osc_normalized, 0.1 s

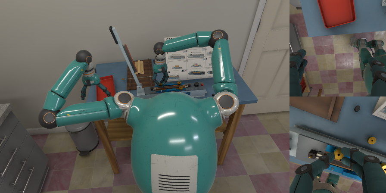R 402 68 94, -1 2 -100, 50 -87 -2, 12, tips 0 -14 145, 12 15 146, -12 15 146. L 183 404 173, 0 0 -100, 0 -100 0, 126, tips 0 75 145, 12 -74 147, -12 -74 147. Base. Camera -554 28 826, 74 11 -66, 8 -99 -8

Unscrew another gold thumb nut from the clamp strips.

[0.000, 0.000, 0.000, 0.001, 0.000, 0.050, 1.00, 0.000, 0.009, 0.002, 0.000, -0.012, 0.000, 0.000, 0.000, 0.000, 0.000, 0.000, 0.000, 0.000, 0.000, 0.000, -1.00, 0.000, 0.000, 0.000, 0.000, 0.000, 0.000, 0.000, 0.000, 0.000, 0.000, 0.000, 0.000]
